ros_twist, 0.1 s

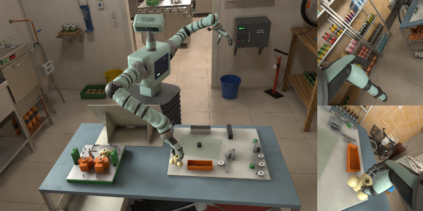R 471 -535 85, 0 0 -100, 94 -34 0, 28, tips 12 19 104, 20 60 105, 5 59 105. L 360 471 330, 0 0 -100, -100 0 0, 81, tips 13 10 103, 18 -89 104, 3 -89 105. Base. Camera 957 -1378 1003, -47 70 -53, 85 51 -9

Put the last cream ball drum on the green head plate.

right_twist: {linear: {x: 0.000, y: 0.000, z: 0.000}, angular: {x: 0.00, y: 0.00, z: 0.00}}
right_gripper: {position: 0.014}
right_thumb: {thumb_x: 0.000, thumb_y: 0.000, thumb_z: 0.000}
right_index: {index_x: 0.000, index_y: 0.000, index_z: 0.000}
right_middle: {middle_x: 0.000, middle_y: 0.000, middle_z: 0.000}
left_twist: {linear: {x: 0.000, y: 0.000, z: 0.000}, angular: {x: 0.00, y: 0.00, z: 0.00}}
left_gripper: {position: 0.081}
left_thumb: {thumb_x: 0.000, thumb_y: 0.000, thumb_z: 0.000}
left_index: {index_x: 0.000, index_y: 0.000, index_z: 0.000}
left_middle: {middle_x: 0.000, middle_y: 0.000, middle_z: 0.000}
cmd_vel: {linear: {x: 0.000, y: 0.000}, angular: {z: 0.00}}
